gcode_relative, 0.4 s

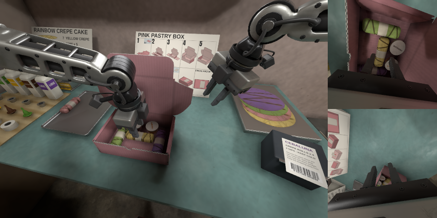R 461 -72 161, 17 25 -95, -76 -59 -29, 32. L 373 152 64, 12 0 -99, 99 0 12, 39. Base. Camera 123 15 390, 74 14 -66, 18 -98 0

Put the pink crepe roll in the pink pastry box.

T2 G91 G1 X-0.3 Y75.4 Z45.0 A-0.5 B1.1 C7.3 S39.4
